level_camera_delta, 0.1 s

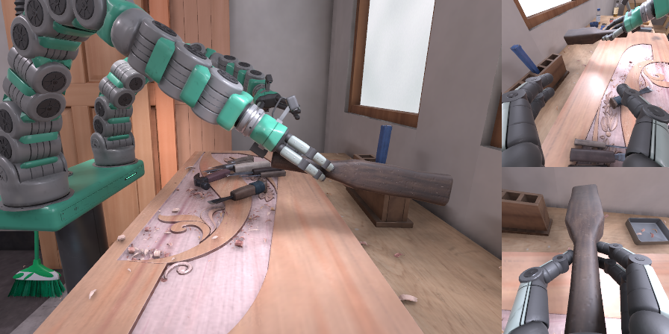R 131 149 525, 82 56 -12, -2 -18 -98, 24, tips 0 -22 144, 12 22 146, -12 16 145. L 92 81 898, 34 41 -85, -94 11 -33, 95, tips 0 57 146, 12 -55 147, -12 -55 146. Camera 333, 0 26 96, 100 1 0

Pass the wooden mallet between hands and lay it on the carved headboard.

R482489495498481493485t500525489i500476490m500484494 L499500495500504499501t500500500i500500500m500500500
